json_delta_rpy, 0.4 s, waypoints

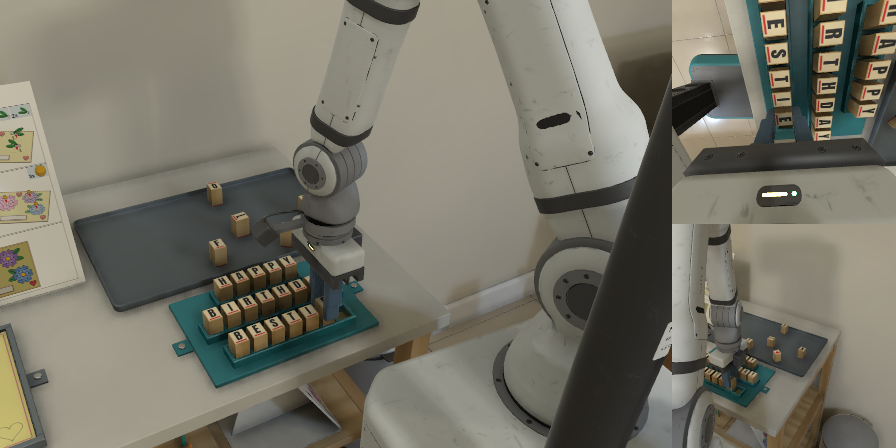R 353 156 46, -1 -1 -100, 100 9 -1, 23. Base. Camera -284 480 670, 73 -38 -57, -43 -90 5

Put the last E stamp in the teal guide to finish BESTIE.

{"arm": {"position": {"x": 0.0, "y": -0.1, "z": -6.1}, "rotation": {"roll": 0.4, "pitch": -0.3, "yaw": 0.0}, "grip": 0.31}, "base": {"forward": -0.1, "left": 0.0, "turn_left": 0.0}}
